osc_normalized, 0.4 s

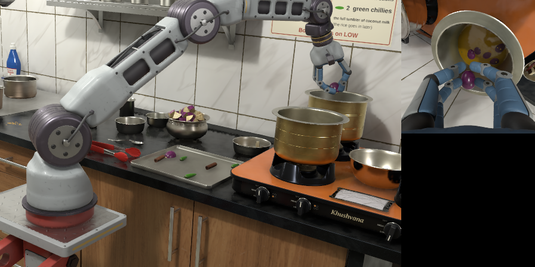R 1008 -424 269, 39 -24 -89, -41 82 -41, 5, tips 18 -11 145, 18 11 144, -18 19 146, -18 -20 146. Camera -476 -845 509, 83 49 -27, 53 -85 6

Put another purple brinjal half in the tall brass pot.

[0.103, -0.129, -0.384, -0.002, -0.003, 0.003, 0.91, 0.000, 0.000, 0.000, 0.000, 0.000, 0.000, 0.000, 0.000, 0.000, 0.000, 0.000, 0.000]
